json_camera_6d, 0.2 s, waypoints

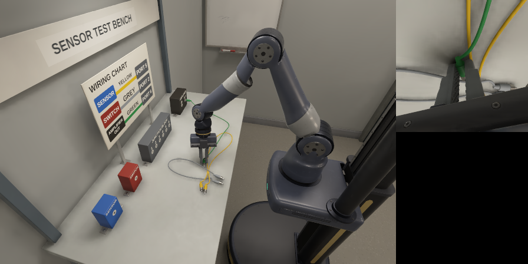R 26 126 917, 3 94 34, 100 -4 0, 11. Base. Camera 1583, -2 -77 -64
{"arm": {"position": [0.026, 0.126, 0.917], "rotation": [-0.011, -0.339, 0.941, 0.999, -0.036, -0.001], "gripper": 0.011}, "base": [0.000, 0.000, 0.000]}

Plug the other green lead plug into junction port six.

{"arm": {"position": [0.023, 0.110, 0.909], "rotation": [0.039, -0.340, 0.940, 0.999, -0.003, -0.042], "gripper": 0.000}, "base": [0.000, 0.000, 0.000]}
